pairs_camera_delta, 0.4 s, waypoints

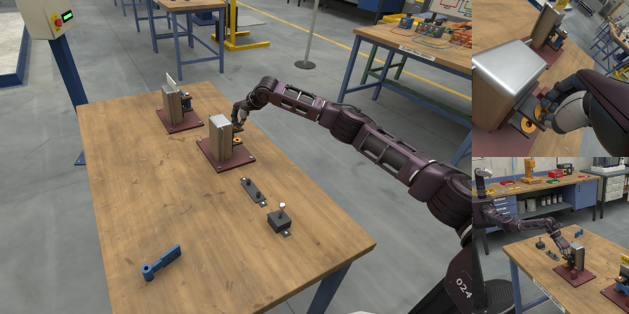R 8 -118 1009, -14 80 58, -55 -55 63, 7, tips 13 31 104, 20 50 105, 5 51 104, -8 34 55, -18 33 50. Base. Camera 681, 3 -77 -64

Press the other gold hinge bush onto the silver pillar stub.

position x=+2 y=-3 z=+0 rotation rx=-0.2 ry=+0.7 rz=-0.4 grip=-7 thumb thumb_x=+2 thumb_y=+18 thumb_z=-7 index index_x=-2 index_y=-9 index_z=-3 middle middle_x=+0 middle_y=-7 middle_z=-2 ring ring_x=+0 ring_y=+0 ring_z=-3 little little_x=+1 little_y=+0 little_z=-2 | base forward=+0 left=+0 turn_left=+0.0
